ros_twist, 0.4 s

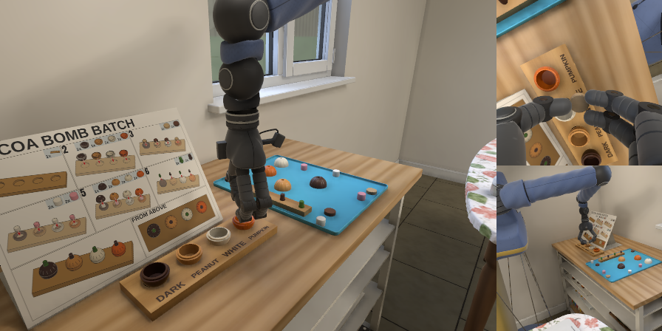R 626 138 94, 0 -1 -100, -96 27 0, 16, tips 0 -22 159, 15 17 160, -15 17 160. Base. Camera 173 450 415, 76 -54 -37, -58 -81 -1

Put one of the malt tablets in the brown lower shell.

twist: {linear: {x: -0.038, y: 0.222, z: 0.001}, angular: {x: -0.01, y: -0.01, z: -0.51}}
gripper: {position: 0.012}
thumb: {thumb_x: 0.000, thumb_y: 0.000, thumb_z: 0.000}
index: {index_x: 0.000, index_y: 0.000, index_z: 0.000}
middle: {middle_x: 0.000, middle_y: 0.000, middle_z: 0.000}
cmd_vel: {linear: {x: 0.000, y: 0.000}, angular: {z: 0.000}}
